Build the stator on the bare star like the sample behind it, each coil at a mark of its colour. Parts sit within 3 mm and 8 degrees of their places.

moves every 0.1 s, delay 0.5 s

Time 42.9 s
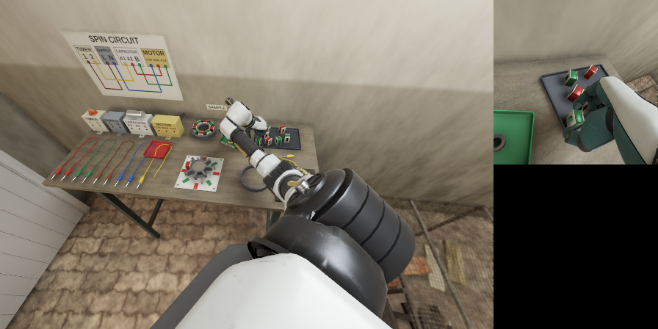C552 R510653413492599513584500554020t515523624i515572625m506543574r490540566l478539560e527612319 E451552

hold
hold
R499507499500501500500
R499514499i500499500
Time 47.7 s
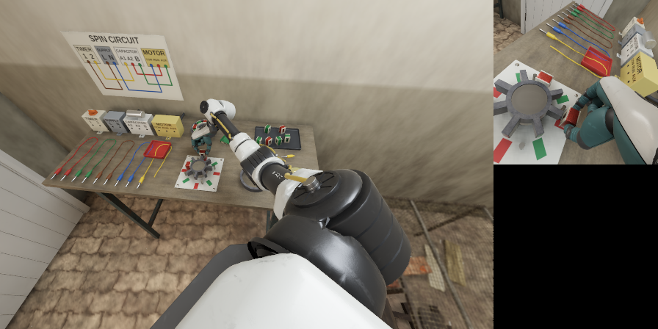C552 R449656387498598479401500512011t515528624i515564625m506545563r490542556l478542551e509604325 E451552

R500498495
R500498493
R500498491
R499497490
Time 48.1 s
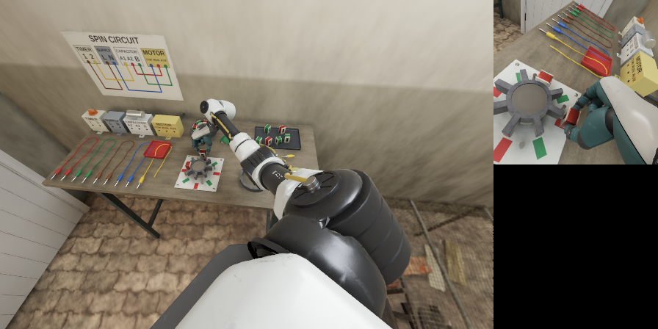C552 R450656387498598478401500512011t514529624i515564625m506545563r490543556l478542551e509604325 E451552

R499497490
hold
R500498497
hold
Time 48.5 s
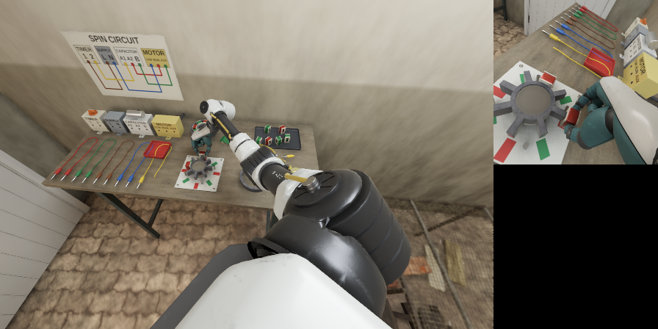C552 R449657385498597477401500510011t514529624i515564625m506545563r490543556l478542551e509605324 E451552

hold
Rt501506499i501494499
Rt499500500i500499500
Rt500498500i500502500
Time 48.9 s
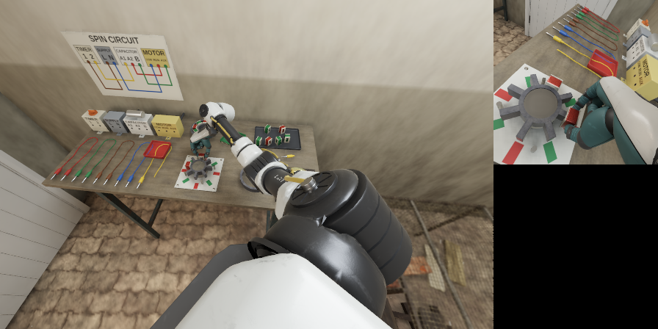C552 R449656382498597477401500510011t514529624i515565625m506545563r490543556l478542551e511607323 E451552

Rt500497500i500503500
hold
Rt500498500m500500501
Rt501498500i500501500m500499505r500498504l500500503
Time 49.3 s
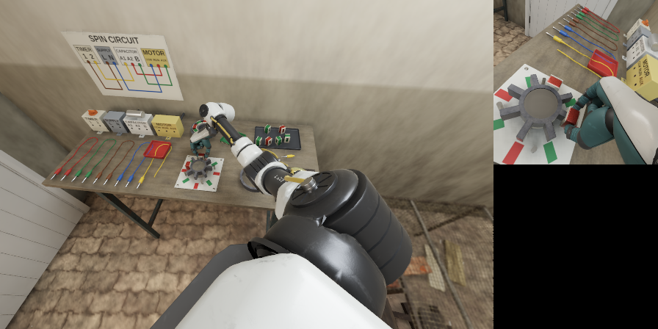C552 R449656382498597477401500510011t514528624i515565625m506545563r490543556l478542551e511607323 E451552

Ri500502500m500500506r500499503l500499504
R500498498m500500506r500498507l501498506
Rt500499500m500500506r500499505
R501499503m500499504r500499505l500500502
